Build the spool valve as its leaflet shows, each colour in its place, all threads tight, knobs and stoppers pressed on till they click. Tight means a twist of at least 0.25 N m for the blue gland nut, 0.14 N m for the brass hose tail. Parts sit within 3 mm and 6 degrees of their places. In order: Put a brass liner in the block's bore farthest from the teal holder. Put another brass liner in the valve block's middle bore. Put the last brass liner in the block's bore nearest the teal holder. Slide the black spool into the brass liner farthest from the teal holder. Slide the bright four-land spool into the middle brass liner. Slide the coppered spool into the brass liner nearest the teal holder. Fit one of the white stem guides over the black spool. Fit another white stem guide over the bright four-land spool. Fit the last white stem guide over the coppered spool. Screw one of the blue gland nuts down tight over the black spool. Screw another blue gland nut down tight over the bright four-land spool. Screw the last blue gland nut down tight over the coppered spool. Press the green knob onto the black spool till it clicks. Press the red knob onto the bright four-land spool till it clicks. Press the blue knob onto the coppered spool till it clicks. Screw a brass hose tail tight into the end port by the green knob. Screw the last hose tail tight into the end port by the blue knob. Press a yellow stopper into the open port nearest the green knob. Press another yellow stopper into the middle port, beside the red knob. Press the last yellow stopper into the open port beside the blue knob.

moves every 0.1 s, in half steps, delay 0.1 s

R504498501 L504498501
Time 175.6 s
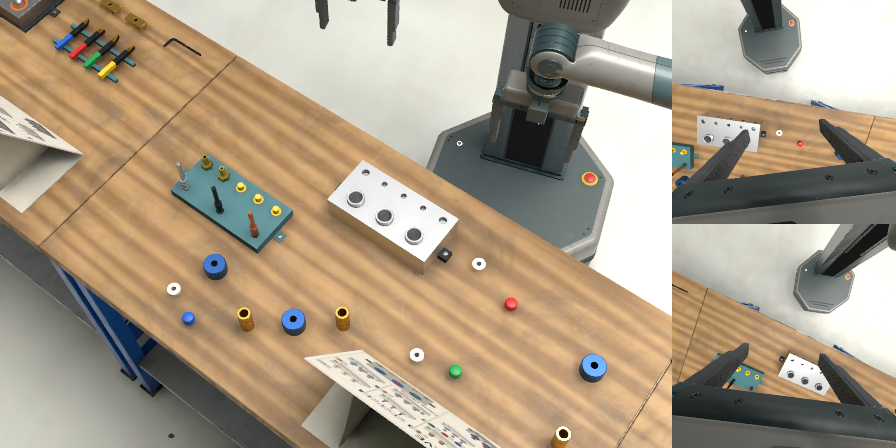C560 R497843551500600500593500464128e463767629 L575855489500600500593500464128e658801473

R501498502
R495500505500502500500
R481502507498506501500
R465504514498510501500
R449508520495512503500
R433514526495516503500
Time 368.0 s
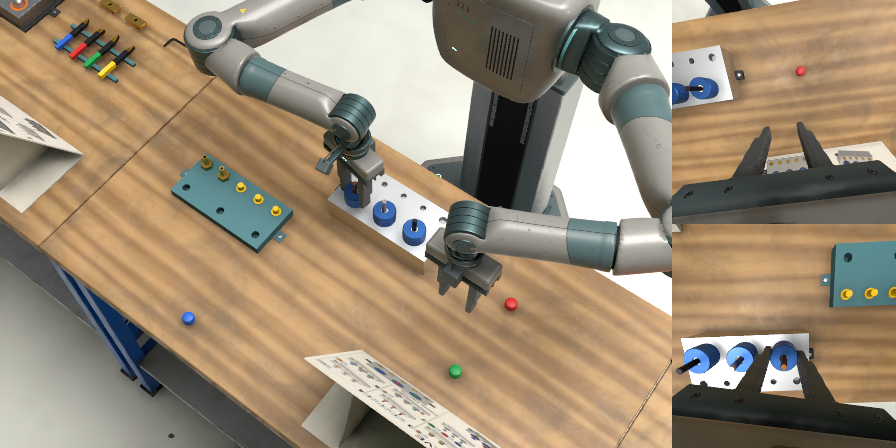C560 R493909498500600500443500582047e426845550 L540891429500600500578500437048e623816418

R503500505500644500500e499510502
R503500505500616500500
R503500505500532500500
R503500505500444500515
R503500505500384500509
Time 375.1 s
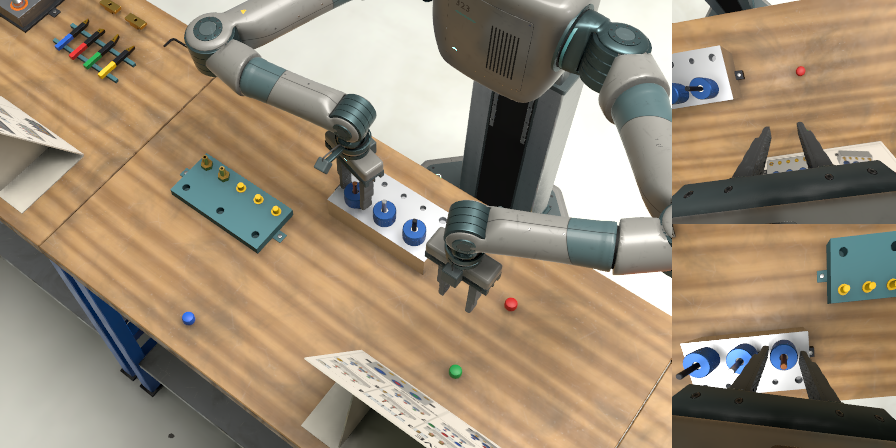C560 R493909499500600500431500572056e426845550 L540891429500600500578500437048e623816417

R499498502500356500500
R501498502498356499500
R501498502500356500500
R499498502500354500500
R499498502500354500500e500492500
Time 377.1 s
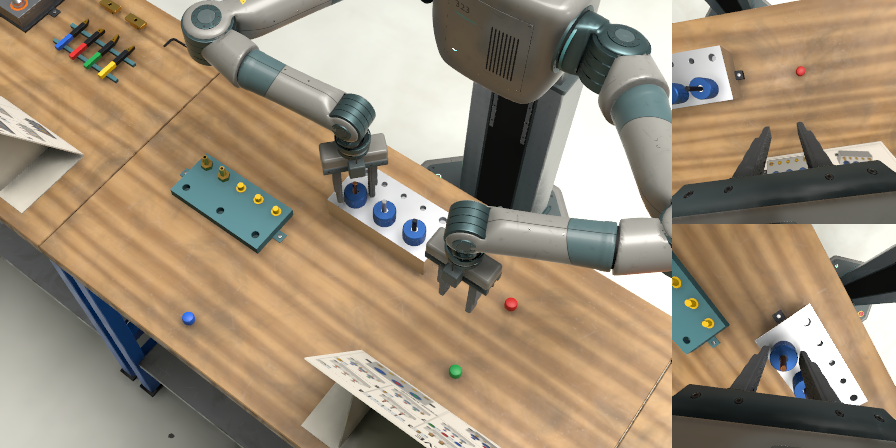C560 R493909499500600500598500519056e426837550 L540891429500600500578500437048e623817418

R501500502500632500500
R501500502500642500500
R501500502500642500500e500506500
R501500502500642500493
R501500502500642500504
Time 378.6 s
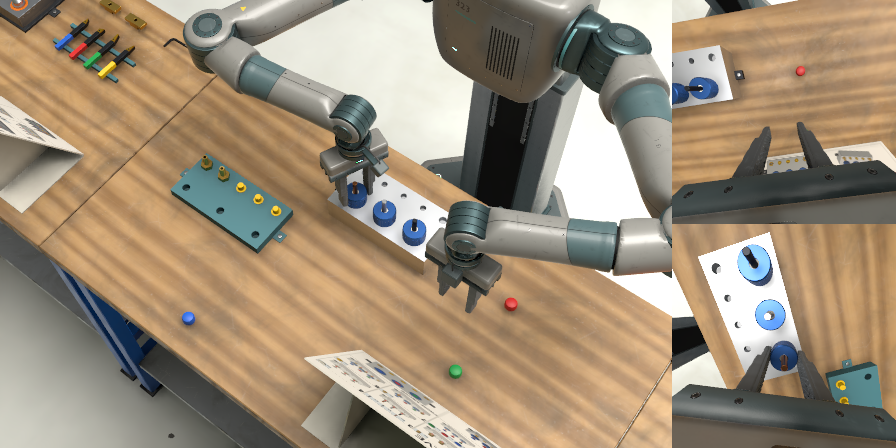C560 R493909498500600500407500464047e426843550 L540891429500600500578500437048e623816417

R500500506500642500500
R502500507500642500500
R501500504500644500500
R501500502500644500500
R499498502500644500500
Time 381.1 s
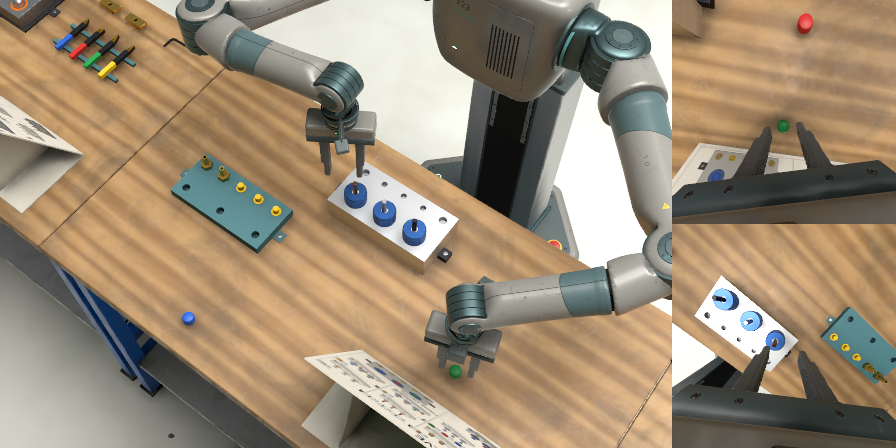C560 R487887500500600500400500502052e424834554 L540919406500600500593500464046e622831416

R460478512500366500500
R458480511500366500497
R456484511500368500500
R458488511500370500500
R458494511499372502500
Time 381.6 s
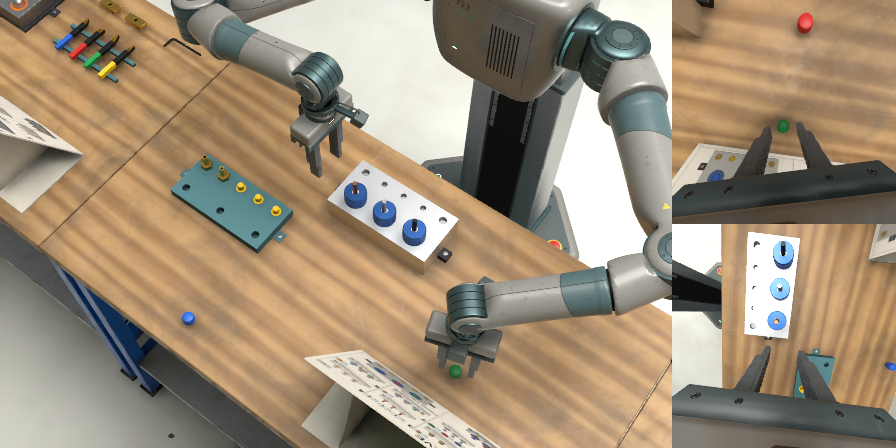C560 R478883502500600500443500418049e421834561 L540919406500600500593500464046e622831416

R458500511499374502500
R458506511499374502500e489510534
R460512512500374500503
R463518513500378500500e488496536 Le494504498
R468524510500384500497e492498531
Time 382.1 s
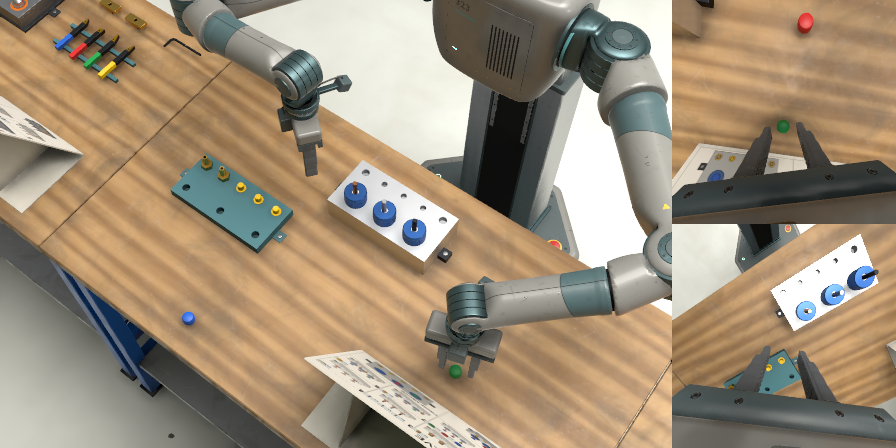C560 R469884504500600500531500405052e419837569 L540919406500600500593500464046e622831416

R475530510499404502500e493500527
R481532507499430502500
R488526505500460500500
R495514505500482500500
hold
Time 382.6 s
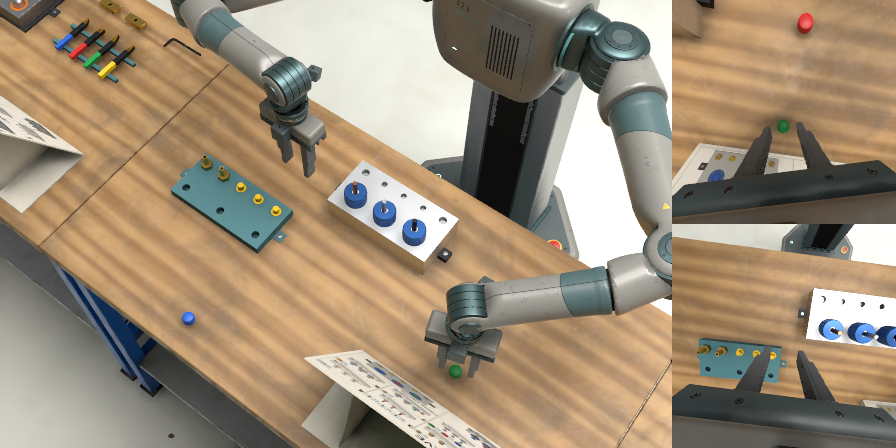C560 R464890506500600500577500437048e417838574 L540919406500600500593500464046e622831416

hold
hold
hold
L499512504
L499526504
L499536504
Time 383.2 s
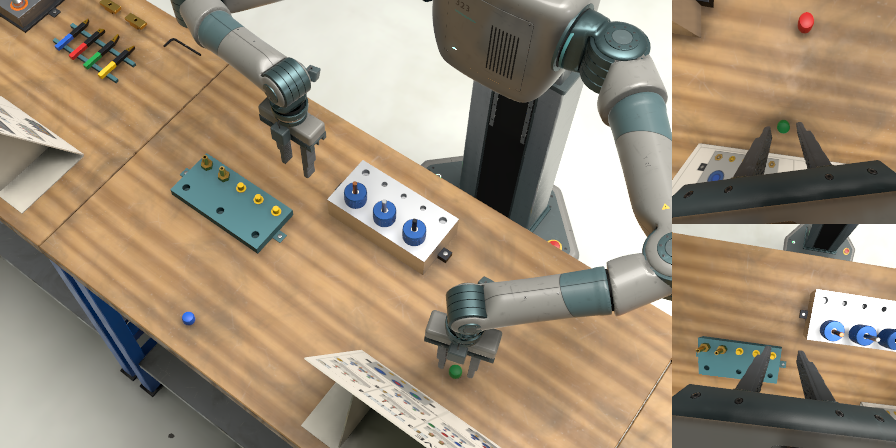C560 R464891506500600500578500438048e417838575 L540920406500600500593500464046e622831416

L501534502
L501524502
L502512501500498500460
L500504500500498500460
L501502502500500500460
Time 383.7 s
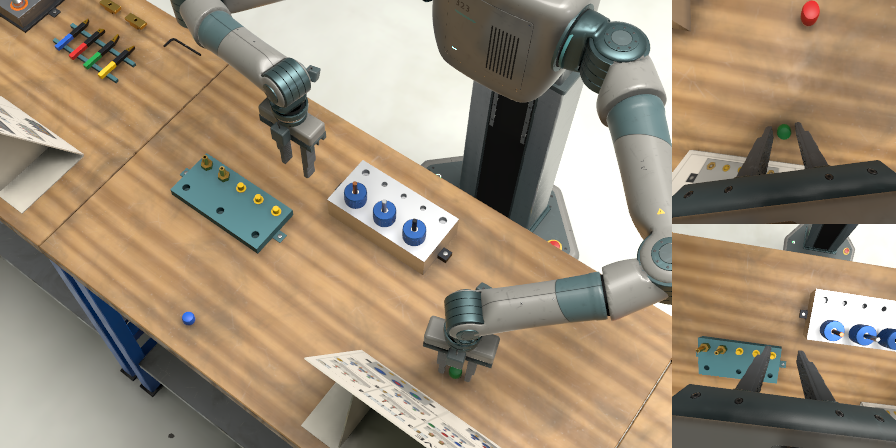C560 R464891506500600500578500437048e417838575 L540926406500600500594500465026e621835416

hold
hold
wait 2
L500480508
L497458520
L487428548500506500500e494460500
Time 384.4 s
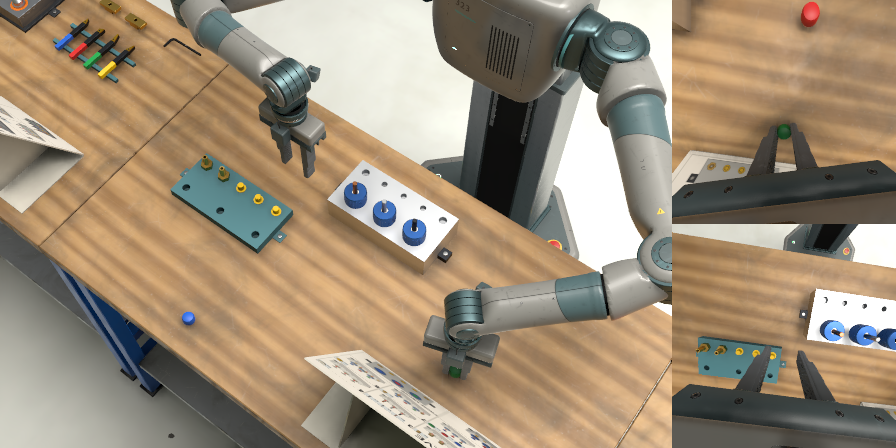C560 R464891506500600500578500437048e417838575 L540925407500600500593500464024e621835416

R501498502 L481410580500512500500
L474398607501518498500
L469396622501520498500
L468396628501522498500
L467398632501522498500e445442506
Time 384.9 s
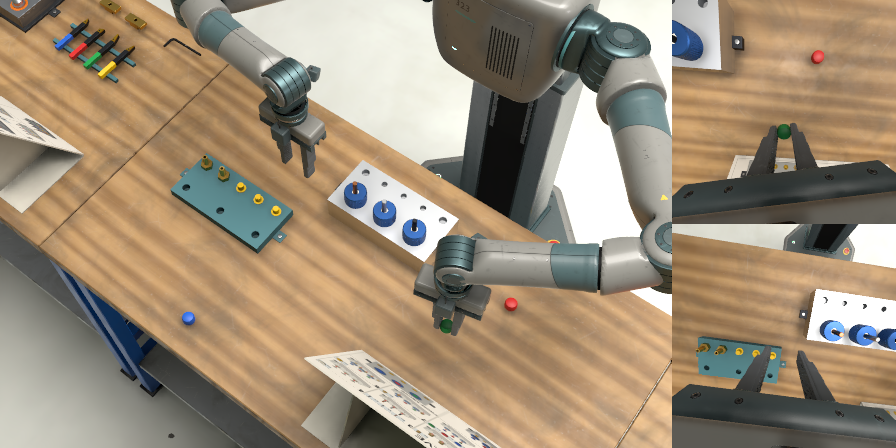C560 R464891506500600500578500437048e417838575 L535906425500600499589500455024e619825416

L466402636502522499500e435438510
L464412642502522501500e426438513
L464430650502522501500
L463450654502522501500
L465480646502518499500
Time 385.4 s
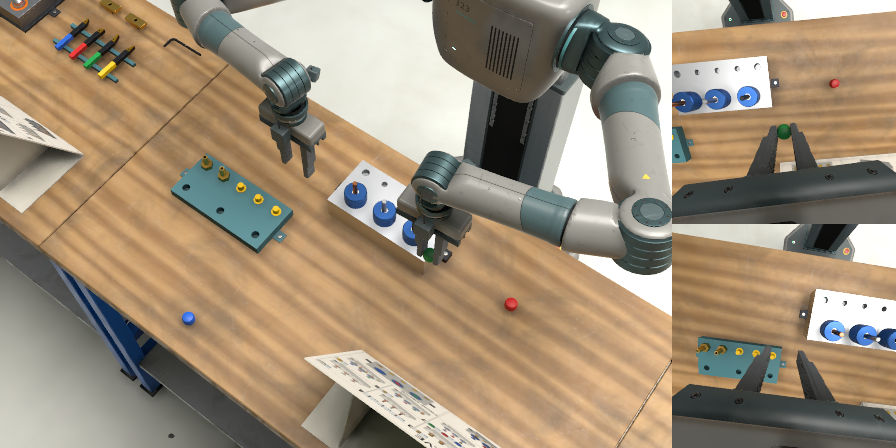C560 R464891506500600500578500437048e417838575 L527888454500600499581500442024e606812418

L468506628502514499500
L478526591502510499500
L488534553e452514508
L498528522
hold
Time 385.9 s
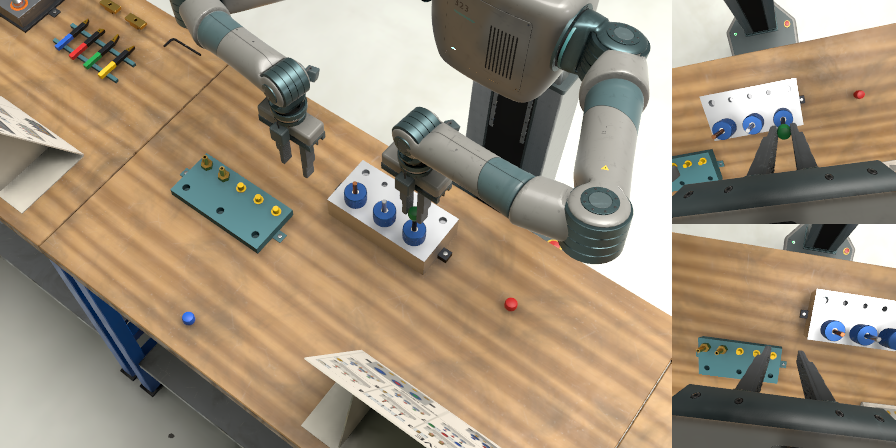C560 R464891506500600500578500437048e417838575 L522890475501600500576499435024e587810422

L503506503
hold
hold
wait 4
L504498499
hold
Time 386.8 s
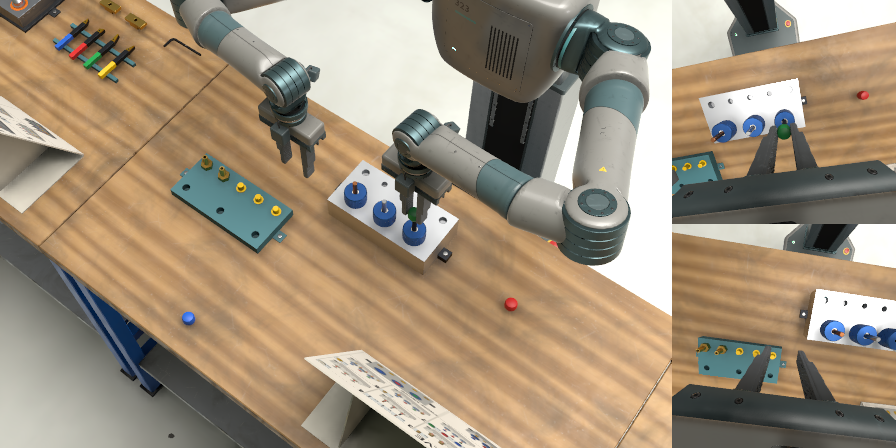C560 R464891506500600500578500437048e417838575 L522892476501600500576500435024e586811422

hold
L504500499
hold
hold
hold
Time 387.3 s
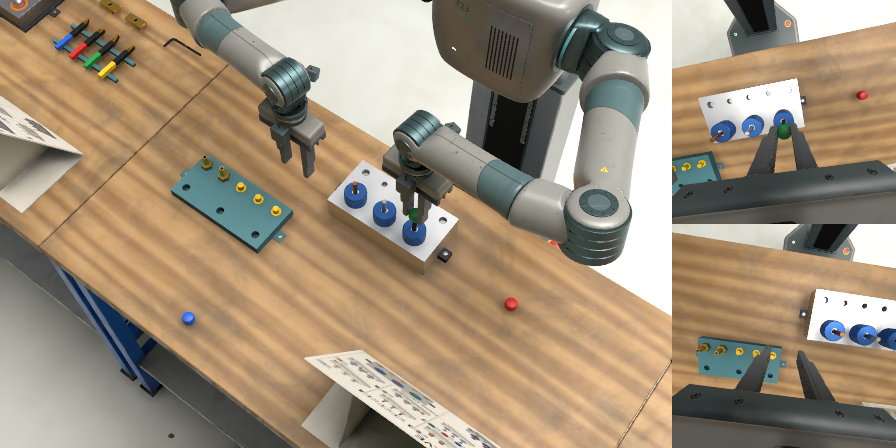C560 R464891506500600500578500437048e417838575 L523892475501600500576500435024e587811422

hold
L501502502
L501506502
L501508502
L502510501499500502500
L502510501
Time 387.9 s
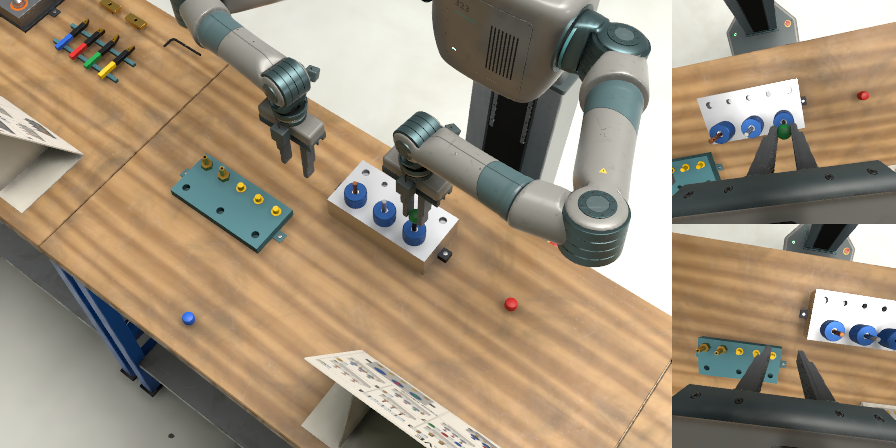C560 R464891506500600500578500437048e417838575 L523893475501600500576500435024e587812422

L504512501
L503512503
L504512501
L502516501
L502512501
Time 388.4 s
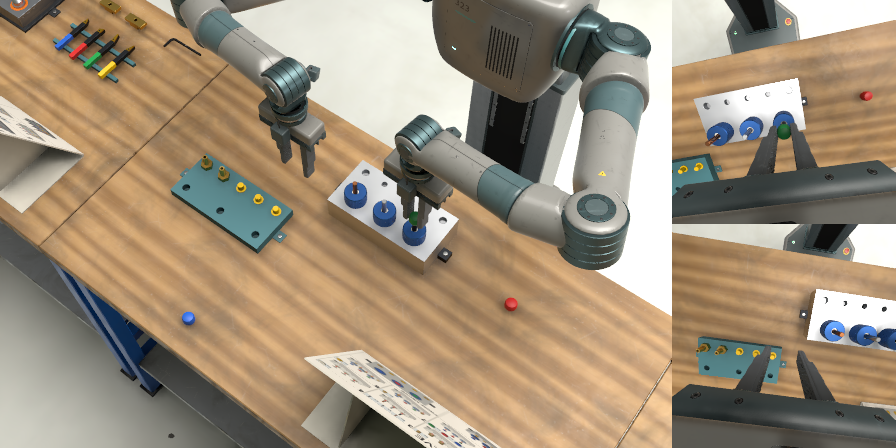C560 R464891506500600500578500437048e417838575 L523896475500600500576500435024e587813422

L502512501
L502512501
L502514499
L502498501
hold
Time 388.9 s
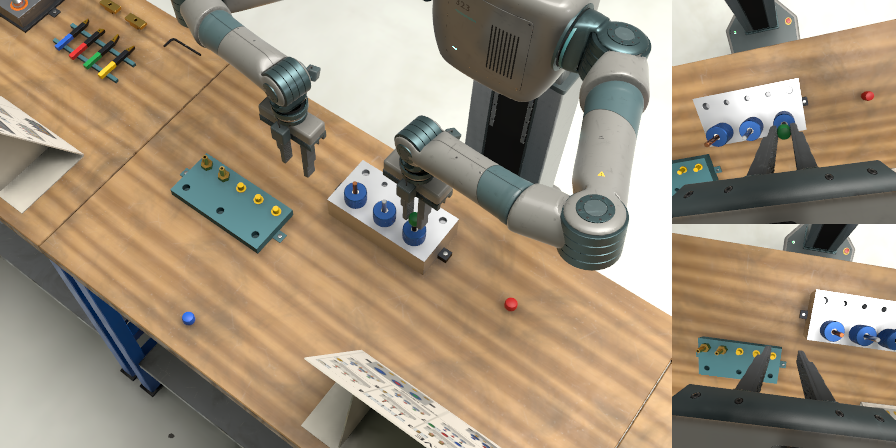C560 R464891506500600500578500437048e417838575 L523896475500600500576500435024e586814422

hold
hold
hold
hold
R494484500 L502498499500500500515
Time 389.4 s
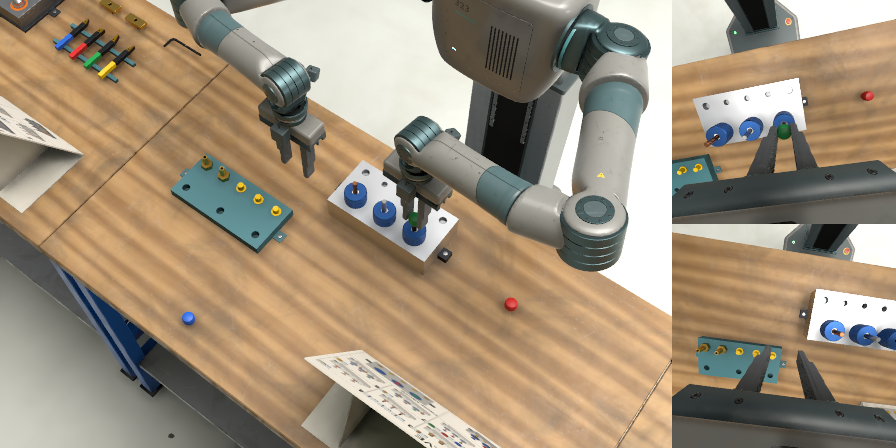C560 R464891506500600500578500437048e417838575 L523896475500600500576500435024e586814422

R482470499 L502494499500500500514
R457462497 L502476501
R435468495 L504456499
R423490494 L515442492498498499500
R423514494 L532442482498494499500
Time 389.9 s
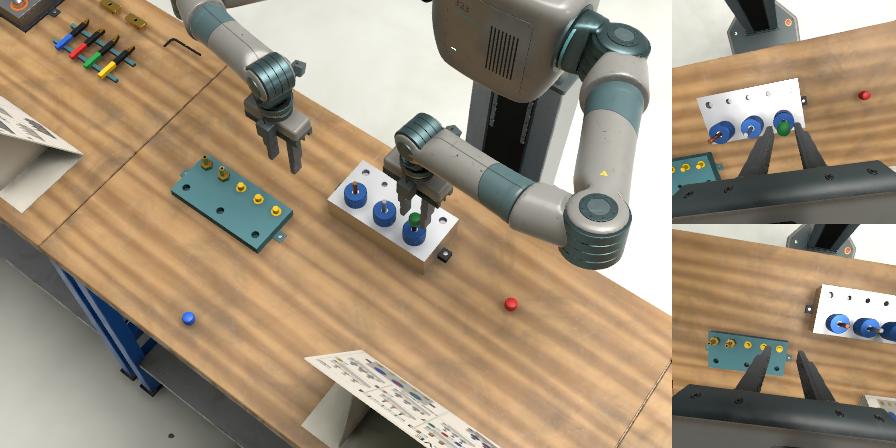C560 R456886505500600500578500438048e417836577 L523892475500600500576500435038e587813422

R443528495 L562460461498486499500
R466532497 L591484439500476500505e619500480
R486522498 L611520424500468500500e644518479
L619548420500464500500
L616570421500462500500
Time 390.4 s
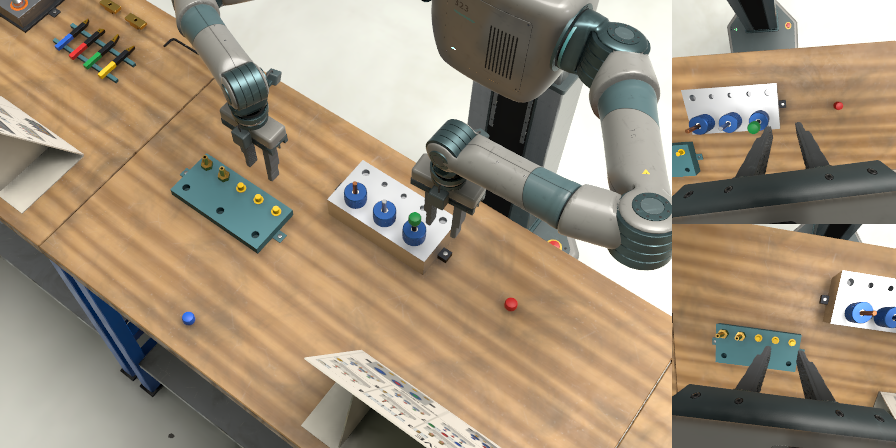C560 R446891504501600500578500437048e416839582 L538888464500600500584500446043e606810419

R502498501 L611580424500462500503
L608588428500462500500
L605590431499464498500e631562514
L596588437499468498500e611552519
L583582446498474499500
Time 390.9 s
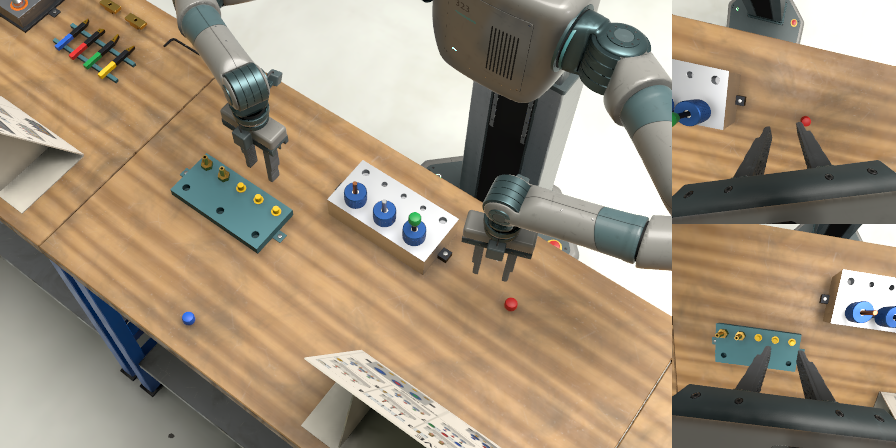C560 R446891504500600500578500437048e416839582 L561906448500600500596500471046e637823418

L557568464498482499500
L534552480
L513530491
L502514499
hold
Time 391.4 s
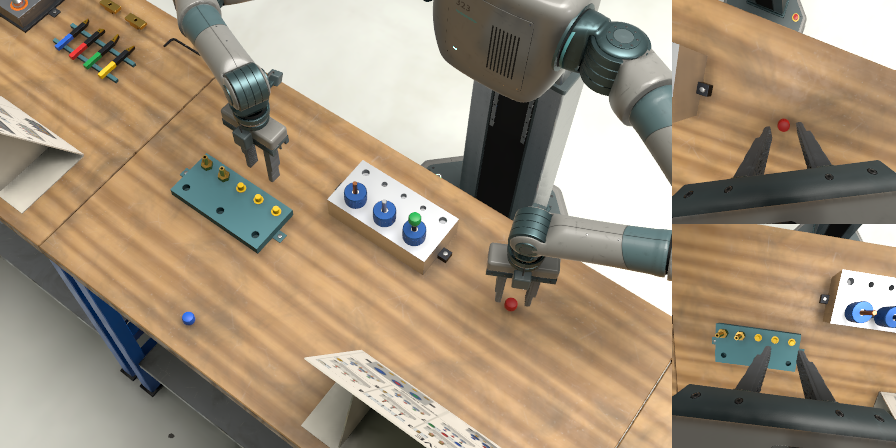C560 R446891504500600500578500437048e416839582 L570918441500600500598500481046e650831422

L501500502
R501498502
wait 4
L499498502
hold
hold
L499514504
L498528506
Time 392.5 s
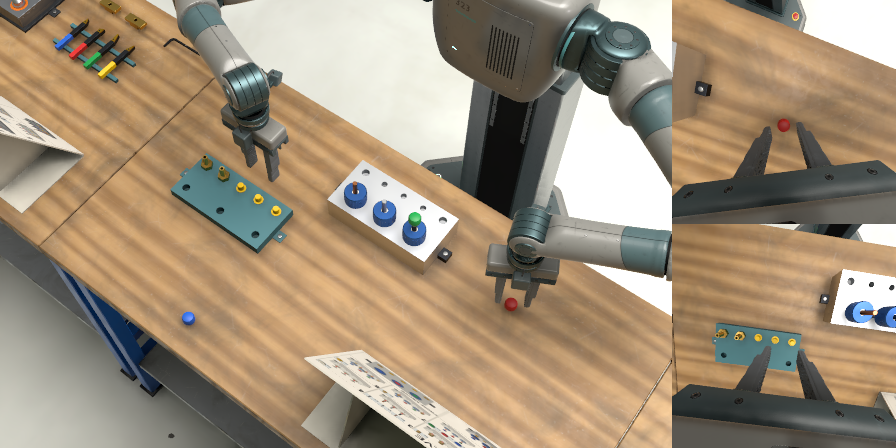C560 R446891504500600500578500437048e416839582 L570919441500600500598500481046e650831421

L499538504
L499536502
L501524502
L501512502500500500460
L501504502500500500460
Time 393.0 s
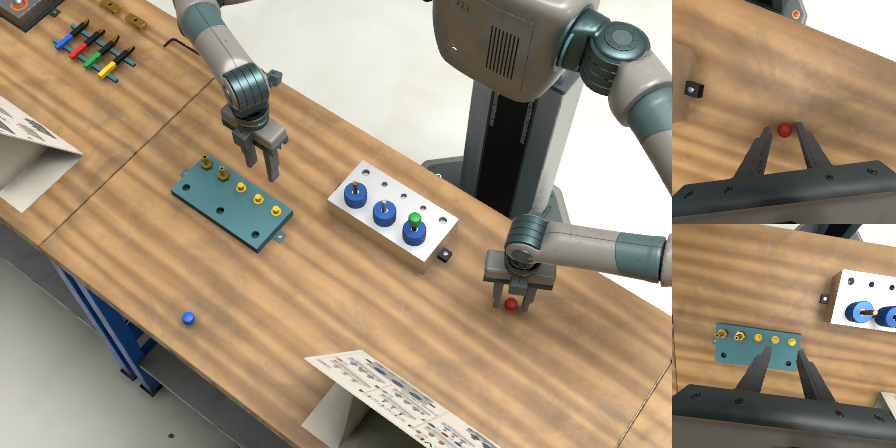C560 R446891504500600500578500437048e416839582 L570925441500600500598500481046e649834421

L501502502500500500463
hold
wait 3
L497484505
L489466511500502500500
L466440526500506500500e462468488
